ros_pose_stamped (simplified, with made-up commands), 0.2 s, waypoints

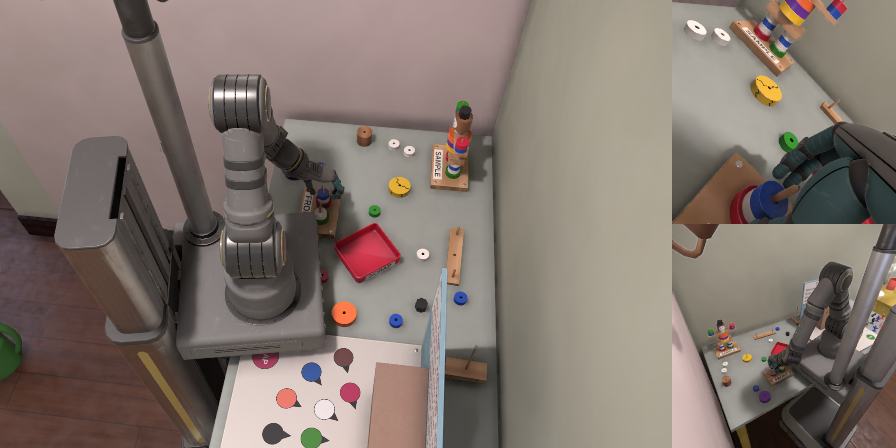R 197 277 815, 3 3 -100, 98 -21 3, 36, tips 12 15 105, 17 64 106, 3 64 105. Base. Camera 163 -596 1961, 4 56 -83, 100 -8 -1
pose: {position: {x: 0.1967, y: 0.2770, z: 0.8150}, orientation: {x: -0.776, y: -0.630, z: -0.024, w: 0.002}}
gripper: {position: 0.0364}
thumb: {thumb_x: 0.0125, thumb_y: 0.0148, thumb_z: 0.1047}
index: {index_x: 0.0174, index_y: 0.0640, index_z: 0.1058}
middle: {middle_x: 0.0033, middle_y: 0.0637, middle_z: 0.1054}
base: {forward: 0.0000, left: 0.0000, turn_left: 0.000}

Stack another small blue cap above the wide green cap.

pose: {position: {x: 0.1970, y: 0.2770, z: 0.8315}, orientation: {x: -0.776, y: -0.630, z: -0.024, w: 0.002}}
gripper: {position: 0.0368}
thumb: {thumb_x: 0.0117, thumb_y: 0.0142, thumb_z: 0.1047}
index: {index_x: 0.0174, index_y: 0.0640, index_z: 0.1057}
middle: {middle_x: 0.0033, middle_y: 0.0647, middle_z: 0.1054}
base: {forward: -0.0001, left: 0.0000, turn_left: 0.000}
